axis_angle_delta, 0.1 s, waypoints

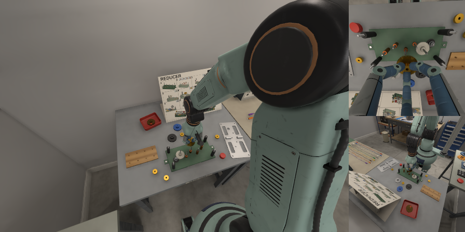R 381 58 123, 0 -1 -100, 40 92 -1, 11, tips 0 -13 146, 12 7 146, -11 6 146. Base. Camera 45 197 715, 65 -11 -76, -17 -99 0

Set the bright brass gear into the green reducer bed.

position: -3.3 1.7 -1.0; rotation: 0.38 0.68 -0.62 0.6; gripper: 0.0; thumb: 0.0 1.2 -0.6; index: -1.5 -0.9 -0.9; middle: 1.3 -0.8 -0.8
base: 0.0 0.0 0.0
